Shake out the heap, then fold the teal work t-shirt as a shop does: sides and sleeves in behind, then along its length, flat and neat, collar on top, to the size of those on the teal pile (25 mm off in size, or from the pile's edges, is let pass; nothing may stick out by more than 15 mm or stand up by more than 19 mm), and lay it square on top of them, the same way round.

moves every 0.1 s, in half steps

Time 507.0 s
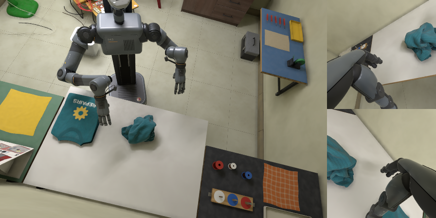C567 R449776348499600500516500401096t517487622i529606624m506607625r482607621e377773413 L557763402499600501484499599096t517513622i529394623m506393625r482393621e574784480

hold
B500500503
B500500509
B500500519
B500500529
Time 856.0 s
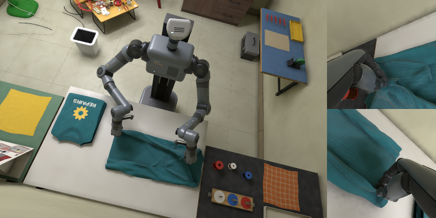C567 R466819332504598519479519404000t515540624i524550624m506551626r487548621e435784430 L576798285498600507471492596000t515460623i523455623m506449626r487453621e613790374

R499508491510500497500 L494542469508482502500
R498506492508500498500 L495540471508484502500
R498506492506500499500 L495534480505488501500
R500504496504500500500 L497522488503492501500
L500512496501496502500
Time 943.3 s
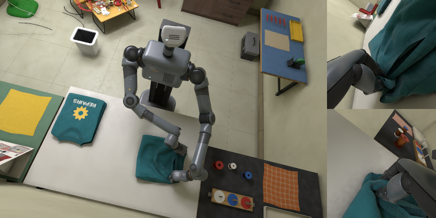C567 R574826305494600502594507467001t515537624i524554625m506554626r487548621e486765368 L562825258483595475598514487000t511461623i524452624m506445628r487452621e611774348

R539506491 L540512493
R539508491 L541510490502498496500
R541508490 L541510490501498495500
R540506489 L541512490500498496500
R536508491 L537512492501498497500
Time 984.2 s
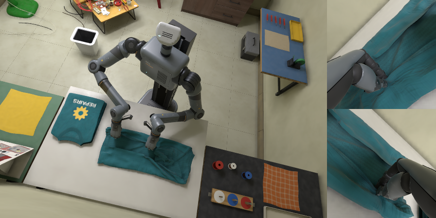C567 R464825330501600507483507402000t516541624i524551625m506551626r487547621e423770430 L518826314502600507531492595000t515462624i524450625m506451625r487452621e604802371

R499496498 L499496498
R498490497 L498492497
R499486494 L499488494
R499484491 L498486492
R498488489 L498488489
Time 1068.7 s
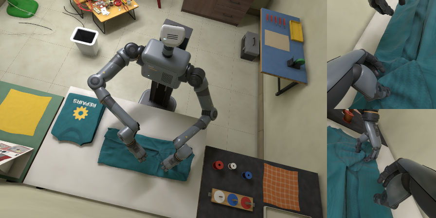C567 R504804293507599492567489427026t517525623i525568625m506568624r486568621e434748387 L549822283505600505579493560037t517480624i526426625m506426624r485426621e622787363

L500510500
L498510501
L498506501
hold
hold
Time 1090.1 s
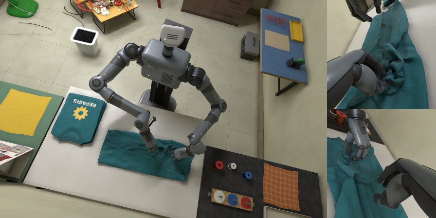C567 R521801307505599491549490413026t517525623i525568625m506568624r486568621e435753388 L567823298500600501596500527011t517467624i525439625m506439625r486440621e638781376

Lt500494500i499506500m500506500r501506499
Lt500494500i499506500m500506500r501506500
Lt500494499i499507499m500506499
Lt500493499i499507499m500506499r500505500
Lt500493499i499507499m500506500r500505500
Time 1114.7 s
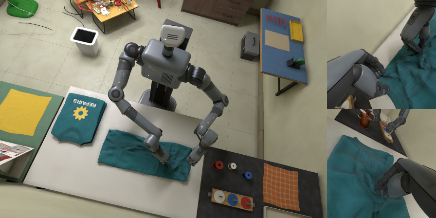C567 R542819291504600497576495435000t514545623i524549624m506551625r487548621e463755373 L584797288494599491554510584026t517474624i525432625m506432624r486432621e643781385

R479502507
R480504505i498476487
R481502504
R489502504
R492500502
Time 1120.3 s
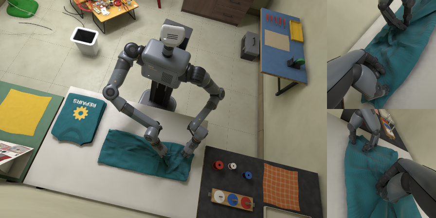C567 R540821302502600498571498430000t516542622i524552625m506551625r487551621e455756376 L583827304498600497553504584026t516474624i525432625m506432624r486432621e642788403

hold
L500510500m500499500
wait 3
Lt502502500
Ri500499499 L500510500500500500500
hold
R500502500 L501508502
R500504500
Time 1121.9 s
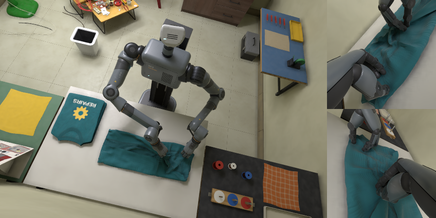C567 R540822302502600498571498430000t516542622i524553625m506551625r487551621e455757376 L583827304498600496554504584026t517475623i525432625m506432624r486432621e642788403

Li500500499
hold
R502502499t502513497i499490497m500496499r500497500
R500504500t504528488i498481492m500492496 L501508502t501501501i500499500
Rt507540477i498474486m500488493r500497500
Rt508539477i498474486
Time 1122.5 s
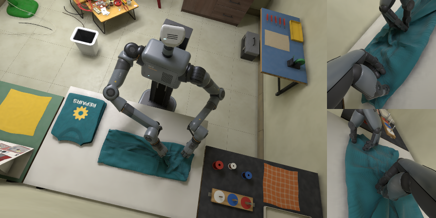C567 R540822302502600498571498430000t515546622i524551625m506551625r487548621e455757376 L583827304498600496554504584026t517474624i525432624m506432624r486432621e642788403

L500510500
Rt508536478
R501500497i498474486
Rm500486492
hold
L501508502
hold
L500510500
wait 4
Lt502501500
hold
hold
L501508502
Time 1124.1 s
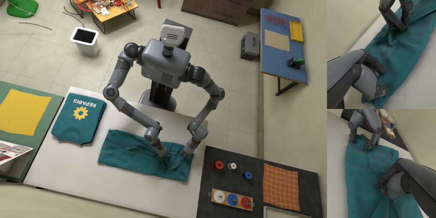C567 R540822302502600498571498430000t514548622i524551625m506552625r487547621e455757376 L583827304499600497553504584026t517474624i525432624m506432624r486432621e642788403

Lt501501500
L500510500
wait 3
Lm500501500
Li500500501
hold
Lm500500501
R500502500
R500504500
R499506498
R501506497 Lt501500501
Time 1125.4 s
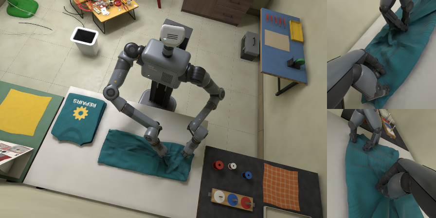C567 R540823302502600498571498430000t514548622i524551625m506552625r487547621e455758376 L583827304498600496554504584026t517475623i525432625m506432625r486432621e642788403

R502506499 Li500499500m500499500
hold
R500506500 Li500499499
R499506498 Lm500499499
R501506497
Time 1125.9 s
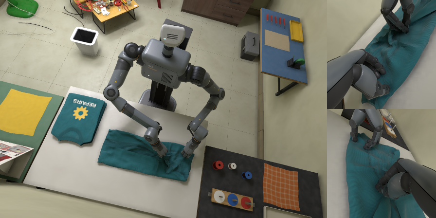C567 R540824302502600498571498430000t514548622i524551625m506552625r487547621e455758377 L583827304498600496554504584026t517474624i525432624m506432625r486432621e642788403

R501506497
R500506500 Lm500500501
R500504500
R499506498
R501506497
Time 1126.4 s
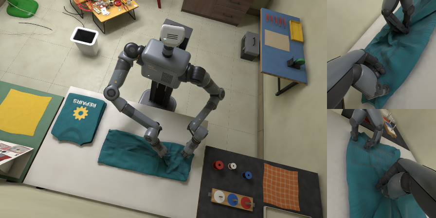C567 R540825302502600498571498430000t514548622i524551625m506552625r487547621e456759377 L583827304499600496553504584026t517474624i525432624m506432625r486432621e642788403

Lt501501500
R499504498
R499502498
hold
Lm500500499
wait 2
Lt500501500
Li500500501m500500501
L500508500
R500502500
R497502502 L500510500t501501500
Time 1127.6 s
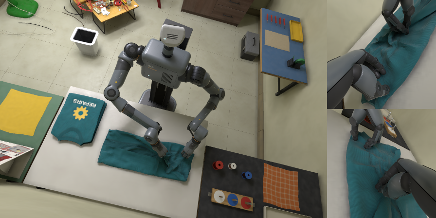C567 R540826302502600498571498430000t514548622i524551625m506552625r487547621e456759377 L583827304498600497553504584026t517475623i525432625m506432625r486432621e642788403

R495502503
R494502506
R492502507
R491502508
R491504508
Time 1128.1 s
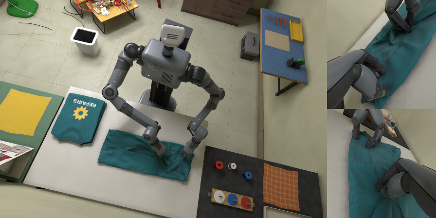C567 R538826304502600498571498430000t514548622i524551625m506552625r487547621e453759378 L583827304498600496553504584026t517475623i525432625m506432625r486432621e641788403

R492504507 Lt501500501i500499500
R492502507
R491502508 Lm500499500
R491504508 Li500499499
R492502507
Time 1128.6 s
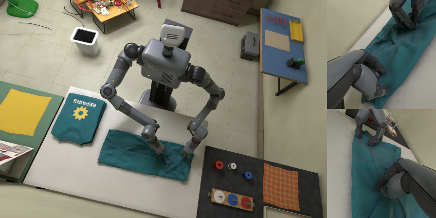C567 R536826306502600498571498430000t514549622i524551625m506552625r487547621e450760379 L583827304498600496553504584026t517474624i525432625m506432625r486432621e641788403

R494502506
R496502505
R497502502 Li500500501
R497502499
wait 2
Lt502501500
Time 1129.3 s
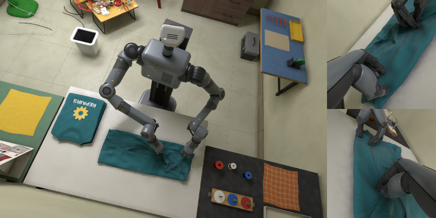C567 R535826307502600498571498430000t514549622i524551625m506552625r487547621e449760380 L583827304499600496553504584026t517474624i525432625m506432625r486432621e642788403

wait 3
Lm500500499
hold
hold
Lm500500501
Li500500499
hold
hold
Li500500501
hold
Lt501500501
hold
hold
L501510502
hold
hold
L500510500t501501500
hold
hold
Li500500499
hold
Lt501501500
hold
Li500500501
hold
hold
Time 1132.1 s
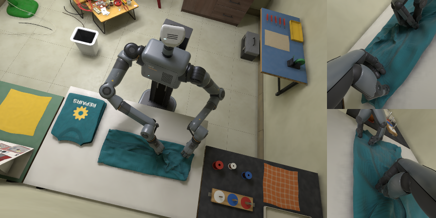C567 R535826307502600498571498430000t514549622i524551625m506552625r487547621e449760380 L583827304498600496553504584026t517474623i525432625m506432625r486432621e642788403

R500500500i498475487 L500506500
R500486500t507529483i498478489m500489493r500503501 L500492500
R497470499t504507495i500496497m500503498r499512501 L500476500
R497456502500502500500t503482501i501513500m500513500r499517501 L500456500
R495448503499506498500t502475502i502518500m500516500r498517500 L497444499498502501500
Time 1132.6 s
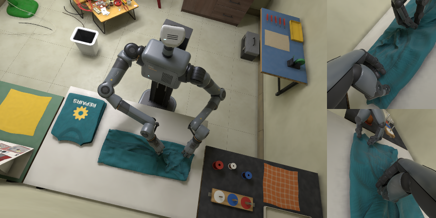C567 R534820307502600498571498429000t516546621i524555625m506557624r486558622e447757380 L583822304498600497553504584027t518475624i525432625m506432625r486432621e643786402

R487446505496514498500m500513500r499511499 L493442495498504501500t499500500
R477448504496520498500i501509500r499507499 L489446488497506502500
R466454506496524498500 L481450479498506504500
R457456509496524498500m500501500 L475452473498506504500
R446460510496524498500e457486529 L469456467497506502500
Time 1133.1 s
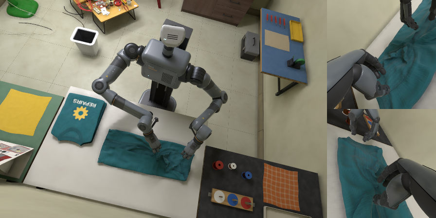C567 R526805309504600494554493416031t517523624i526571625m506570624r485571621e439755385 L579806299496600494558508581027t517475624i525432625m506432625r486432621e644784394

R441462511496524498500 L467460463497506502500
R450472510496518498500 L472470468498506504500
R465482507499512498500 L480480477
R481492504500506500500 L490490490498502501500
L496496498
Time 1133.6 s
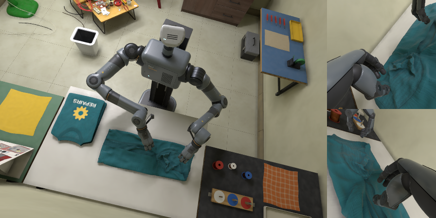C567 R516800311504599491543490410031t517523624i526571625m506570624r485571621e431753392 L573800293494600493561510579027t517475624i525432625m506432625r486432621e641782383

R500500500500500500500 L500500500
hold
hold
hold
R515500489t500498500i500501500m500502500r500502500
R529502479503502501500
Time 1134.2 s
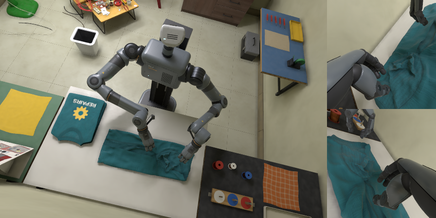C567 R517800310505599491543490410032t517523624i526571625m506571624r485571621e432753391 L573800293494599492561510579027t517475624i525432625m506432625r486432621e641782383

R541508467504502502500
R550514462504502502500
R552520461505502501500
R546524464505502501500
R542526469504504502500
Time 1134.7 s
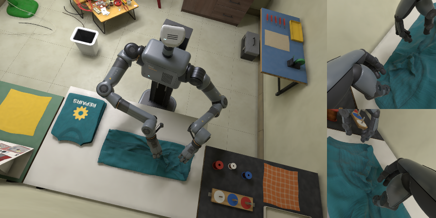C567 R531805299502600497541496409034t517521624i526572625m506572624r485573621e446755380 L573800292494600492561510579027t517475624i525432625m506432625r486432621e641782383

R541528472504504502500e554504474
R540536473e553504476
R536542475501500502500
R525550483
R514554492
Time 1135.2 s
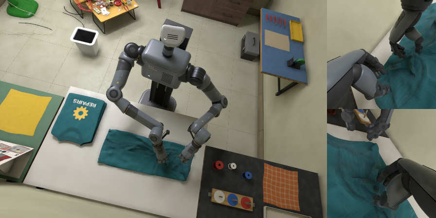C567 R540817293500600499540499408034t517521624i526572625m506572624r485573621e460757375 L573800292494599492561510579027t517475624i525432625m506432625r486432621e641782383

R505546497
R500532500
R500516500
hold
hold
R499500503
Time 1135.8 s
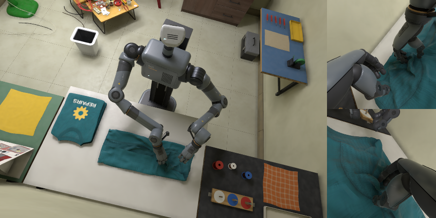C567 R540822293500600498540498408034t517521624i526572625m506572624r485573621e462761375 L573800292494599492561510579027t517475624i525432625m506432625r486432621e641782383

hold
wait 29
Rt500505500i499494500m500495500r500496500
hold
Rt500505500i499493500m500495500r500496500
Rt500504500i499493499m500495500r500496500
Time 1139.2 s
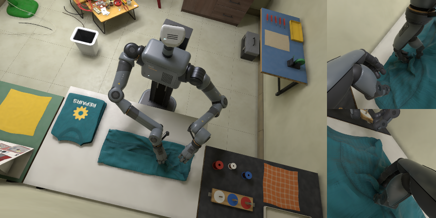C567 R540822293500600498540498408026t517525624i525567625m506568624r485569621e462761375 L573800293494599492561510579027t517475624i525432625m506432625r486432621e641782383

Rt500504500i499493499m500495500r500496500
Rt500504500i499494500m500495500r500496500
Rt500504500i500496500m500495500r500496500
Rt500504500i500495500m500495500r500496500
Rt500504500i499495500m500495500r500496500
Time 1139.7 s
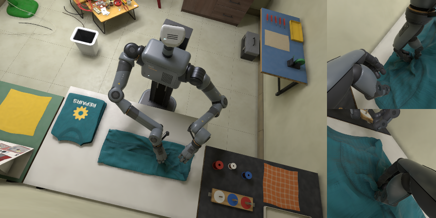C567 R540822293500600498540498408010t517532624i524557625m506560625r486562621e462761375 L573800293494599492561510579027t517475624i525432625m506432625r486432621e641782383

Rt500505500i500495500m500495500r500496500
Rt500505500i499494500m500495500r500496500
Rt500505500i499494499m500495500r500496500
Rt500505500m500495500r500495500
R499500498t500506500m500494500r500495500
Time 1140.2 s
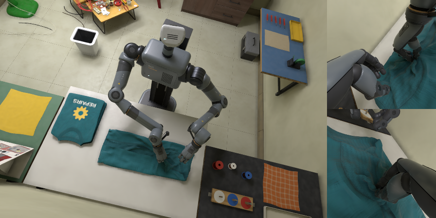C567 R540822293500600498540498408000t516536624i524552625m506552625r487556621e462761375 L573800293494599492561510579027t517475624i525432625m506432625r486432621e641782383

Rt500508500r500495500
Rt501510497i499494498m500497498r501493500
Rt504527489i499484493m500491495
Rt507541478i498475488m500486492
Rt508545474i498473486m500484492
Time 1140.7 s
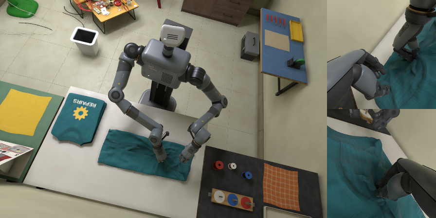C567 R540822293500600498540498408000t515539625i524550625m506551626r487548621e462761375 L573800293494599492561510579027t517475624i525432625m506432625r486432621e641782383

Rm500484491
hold
R502500499i498475486
hold
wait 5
R501498497
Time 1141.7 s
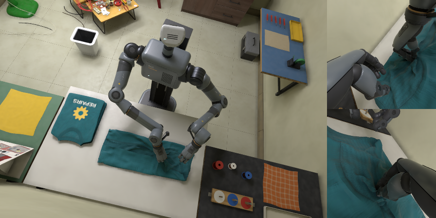C567 R540823292500600498540498408000t515539624i524549624m506551626r487547621e463761375 L573800293494599492561510579027t517475624i525432625m506432625r486432621e641782383

hold
hold
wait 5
R496500500
R490498499
R487498498
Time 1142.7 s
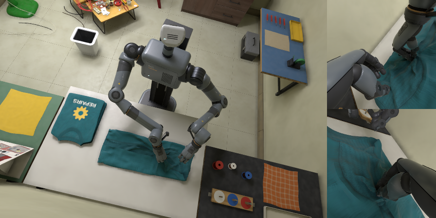C567 R540822292500600498540498408000t515539624i524549624m506551626r487547621e462761375 L573800293494599492561510579027t517475624i525432625m506432625r486432621e641782383

R485498497
R483496498
R482496497
R482496497
R484498496
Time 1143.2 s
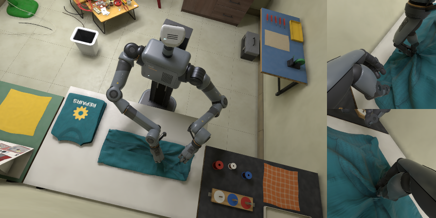C567 R535821291500600498540498408000t515539624i524549624m506551626r487547621e459761376 L573800293494599492561510579027t517475624i525432625m506432625r486432621e641782383

R487498498
R490498499
hold
hold
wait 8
R499502503
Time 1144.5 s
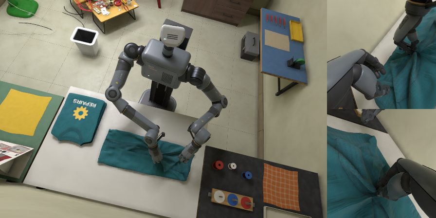C567 R533821291500600498540498408000t515539624i524549624m506551626r487547621e458760376 L573800293494599492561510579027t517475624i525432625m506432625r486432621e641782383

R501504506
R503506510
R504506511
R503508512
R502508511
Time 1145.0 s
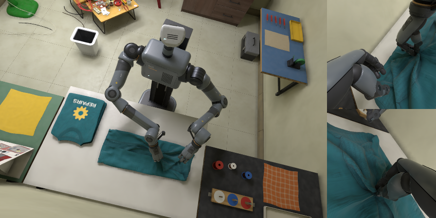C567 R533823293500600498540498408000t515539624i524549624m506551626r487547621e457762377 L573800293494599492561510579027t517475624i525432625m506432625r486432621e641782383

R502506508
R503502505
R502502503
hold
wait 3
Rt509543475r500501500
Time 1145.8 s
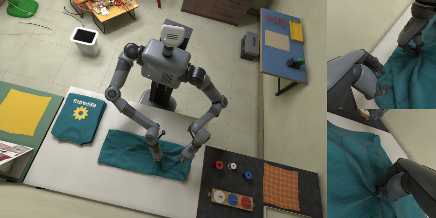C567 R534824294500600498540498408000t515539624i524549624m506551626r487547621e457762378 L573800293494599492561510579027t517475624i525432625m506432625r486432621e641782383

Rt506529485i499487493m500494495r499508501
Rt503500497i501510500m500513500r498518502
Rt502477500i503527501m500523499r498526501
Rt503473500i503527500r498519499
Ri502520499m500516499
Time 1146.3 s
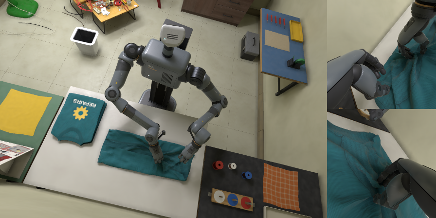C567 R534824294500600498540498408038t517519624i526575625m506573625r485573621e457762378 L573800293494599492561510579027t517475624i525432625m506432625r486432621e641782383

Rt500492500i501507499m500507500r499506499
Ri500501500
hold
hold
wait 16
R498484501e494486497
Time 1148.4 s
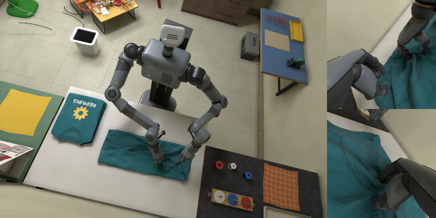C567 R534824294500600498540498408046t517515624i526578624m506578625r485578621e457762378 L573800293494599492561510579027t517475624i525432625m506432625r486432621e641782383

R499466503
R498452504
R494448506499500498500
R488448511496498498500
R479452516495496499500
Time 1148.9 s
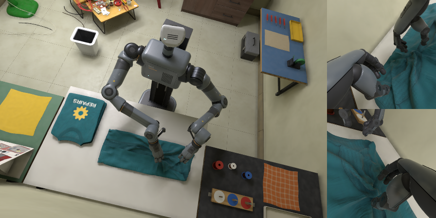C567 R533813295501600497540497408046t517515624i526578625m506578625r485578621e452757378 L573800292494599492561510579027t517475624i525432625m506432625r486432621e641782383

R470458524495494499500
R462460531495494496500e444482527
R455464538495496496500e438482536
R452470541496496498500
R458478536497496499500
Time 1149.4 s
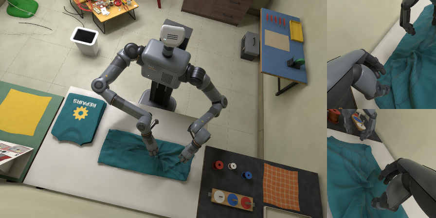C567 R522801304504600492544490411046t517515624i526578625m506578625r485578621e437753386 L573800293494599492561510579027t517475624i525432625m506432625r486432621e641782383

R469488527497498499500
R485496513
hold
hold
hold
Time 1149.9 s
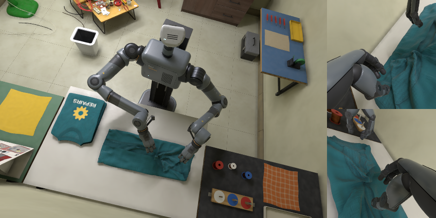C567 R518799308505599490545489411046t517515624i526578625m506578625r485578621e432752390 L573800292494599492561510579027t517475624i525432625m506432625r486432621e641782383

hold
B500500495
B500500482
R498500501 B500500462
L496500500 B500500446
